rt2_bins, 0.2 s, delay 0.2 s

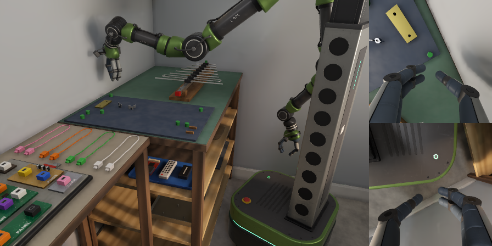R 103 -220 415, 12 0 -99, 99 0 12, 30, tips 0 -24 146, 12 23 147, -12 23 147. L 721 487 902, 3 1 -100, 98 -20 3, 20, tips 0 19 146, 12 -18 147, -12 -18 147. Base. Camera -360 1245 1260, 59 -69 -42, -76 -65 0

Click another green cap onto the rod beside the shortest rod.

0 128 128 128 128 128 128 194 128 128 128 128 128 128 128 128 128 128 128 121 128 128 128 216 128 128 128 128 128 128 128 128 128 128 128 128
